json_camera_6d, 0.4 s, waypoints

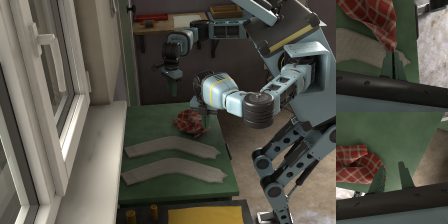R 18 -92 1892, 2 88 47, -52 -39 76, 28. L 156 54 1651, 8 84 54, 92 14 -36, 2. Base. Camera 1058, -6 -87 -49
{"right": {"position": [0.018, -0.092, 1.892], "rotation": [-0.852, 0.259, -0.455, -0.523, -0.393, 0.756], "gripper": 0.028}, "left": {"position": [0.156, 0.054, 1.651], "rotation": [0.380, -0.531, 0.757, 0.921, 0.144, -0.361], "gripper": 0.002}, "base": [0.000, 0.000, 0.000]}

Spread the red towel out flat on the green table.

{"right": {"position": [0.034, -0.025, 1.834], "rotation": [-0.891, 0.238, -0.387, -0.453, -0.418, 0.787], "gripper": 0.028}, "left": {"position": [0.156, 0.053, 1.651], "rotation": [0.381, -0.531, 0.757, 0.921, 0.145, -0.361], "gripper": 0.001}, "base": [0.000, 0.000, 0.000]}
